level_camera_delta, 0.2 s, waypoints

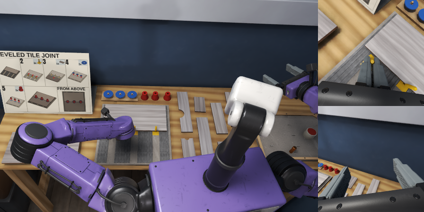R 488 656 703, -33 29 90, 89 -21 40, 94. L -156 979 634, -35 82 46, 81 1 59, 7. Base. Camera 1048, 5 78 62, 100 -6 0

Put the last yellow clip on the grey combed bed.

R498500500500500500500 L508513498500498499493 B500500500
